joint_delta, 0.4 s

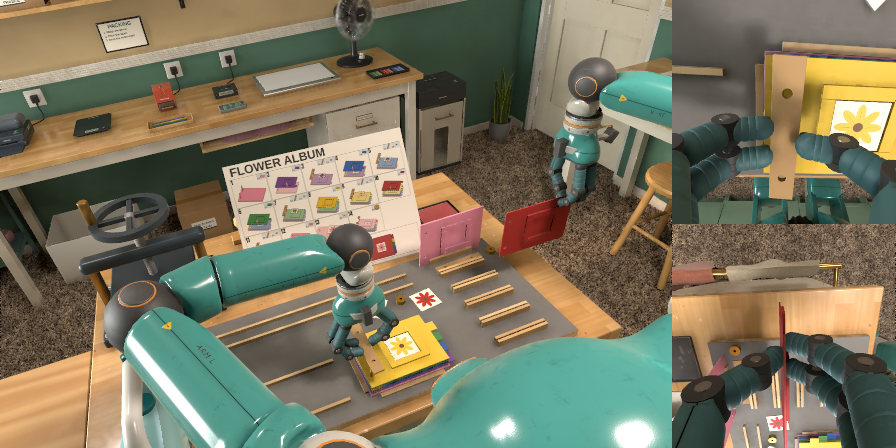R joints 93 91 -64 99 -75 99 32, 444 -390 1085, 1 0 -100, -100 1 -1, 0, tips 0 -7 145, 12 7 146, -12 6 146. L joints 98 53 -78 119 -86 81 -4, 377 76 950, 0 -4 -100, 0 -100 4, 14, tips 0 16 129, 12 -15 130, -12 -15 131. Torso joints 469. Base. Camera -157 262 1638, 78 -23 -59, -35 -93 -10

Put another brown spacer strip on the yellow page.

Rt500520489i500483491m500477487 L495508498508499501499486t500498499i500502499m500502499 B500500500
